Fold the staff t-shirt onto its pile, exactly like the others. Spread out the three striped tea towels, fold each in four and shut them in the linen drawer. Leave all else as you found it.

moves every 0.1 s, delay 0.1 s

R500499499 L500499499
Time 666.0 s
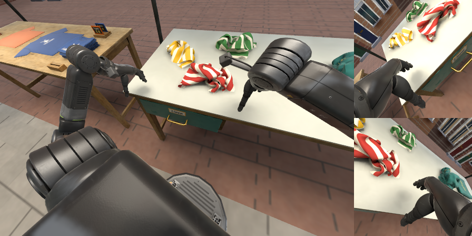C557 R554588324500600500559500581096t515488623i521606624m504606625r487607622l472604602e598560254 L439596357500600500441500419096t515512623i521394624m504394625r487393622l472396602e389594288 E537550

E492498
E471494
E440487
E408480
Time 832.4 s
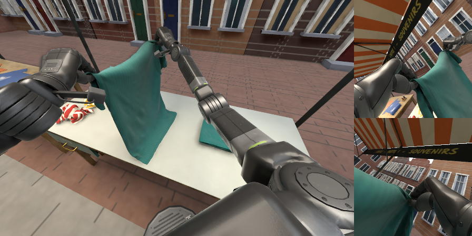C545 R470541444451541577478409534000t515538625i521550626m504547626r488547622l472549610e534574335 L432541338486561578510579440000t514462625i522449626m503450625r488453622l472451609e377562252 E475545

hold
hold
hold
hold
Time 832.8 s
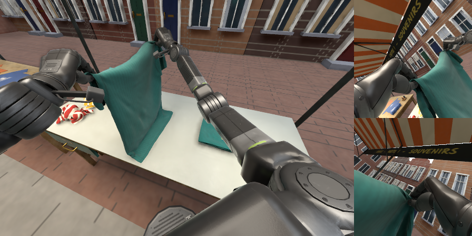C545 R468542444451541577478409535000t515538625i521550626m504547626r488547622l472549610e533573336 L431542339486562577511579439000t514462625i522449626m503450625r488453622l472451609e376562251 E475545

hold
hold
hold
hold
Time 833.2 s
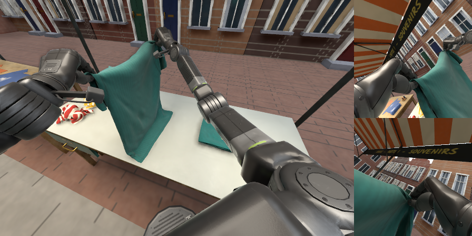C545 R469541444451541577478409534000t515538625i521550626m504547626r488547622l472549610e533573336 L431541339486562578511579439000t514462625i522449626m503450625r488453622l472451609e376562251 E475545

R499506498 L499507499499500500500
R499514498499500499500 L499515499499499500500
R499523498498501499500 L500522499498499499500
R499526498498501499500 L500527499497499499500
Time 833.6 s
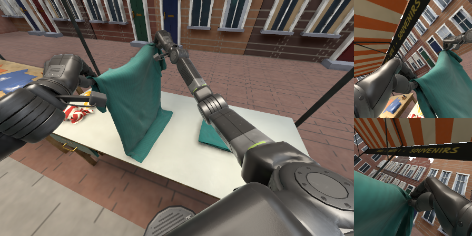C545 R468547444452542577478409536000t515538625i521550626m504547626r488547622l472549610e533576335 L431547339486563576512578438000t514462625i522449626m503450625r488453622l472451609e376566251 E475545

R499529498 L499529499497498499500
R499529498498500499500 L499529499497498500500e499512495
R499530499498501498500 L499529498497499500500
R499529498498501498500 L499530498497499499500
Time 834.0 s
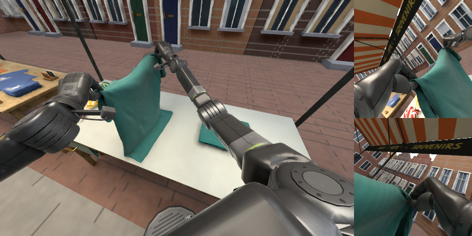C545 R468560444453545576476411539000t515538625i521550626m504547626r488547622l472549610e533581333 L430560339484566573514575435000t514462625i522449626m503450625r488453622l472451609e376571248 E475545

R499529498498501499500 L499529499497498499500
R498529498498500499500 L499530499497498499500
R498528498498500499500 L499529499497498499500
R500529499498501499500 L499530499497498500500e501512494
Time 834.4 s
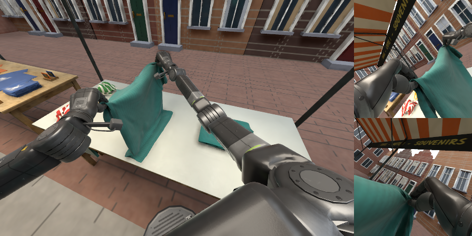C545 R467571444454548575475412541000t515538625i521550626m504547626r488547622l472549610e534584332 L429571339484569570516572433000t514462625i522449626m503450625r488453622l472451609e377577247 E475545

R499529498498501499500 L499529499497499500500e501511494
R499529498498501499500 L499529499497499499500e502512494
R499529498498500498500 L498530499497498499500e503513495
R499527499498500498500 L499528499497498499500e502512495
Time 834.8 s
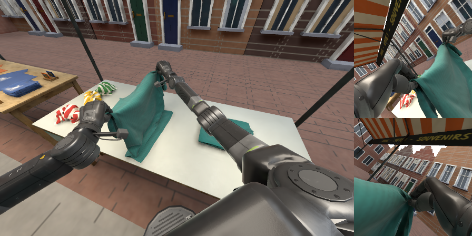C545 R466585444456551574474414544000t515538625i521550626m504547626r488547622l472549610e534586331 L429584339483572567518569430000t514462625i522449626m503450625r488453622l472451609e378582244 E475545

R500522499 L500523499e502510496
R499517498499501500500 L500517499498499500500
R500507498 L500507499
hold
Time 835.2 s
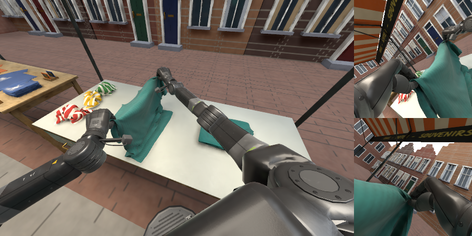C545 R466594444457553573474415546000t515538625i521550626m504547626r488547622l472549610e534585332 L428593339482574564520567428000t514462625i522449626m503450625r488453622l472451609e379586243 E475545

hold
hold
L500499499
hold
